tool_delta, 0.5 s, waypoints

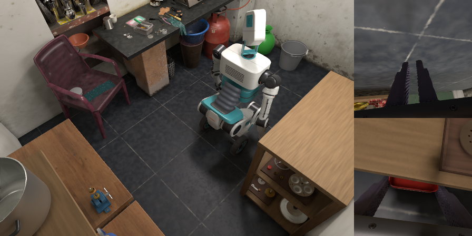R 720 2004 1057, 34 88 -34, -71 0 -70, 90. L 504 1938 1743, 68 67 -30, 41 0 91, 14. Base. Camera 2040, -4 79 62, 100 5 0

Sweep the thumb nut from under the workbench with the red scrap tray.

R501535508498500503497 L500500500 B500500500
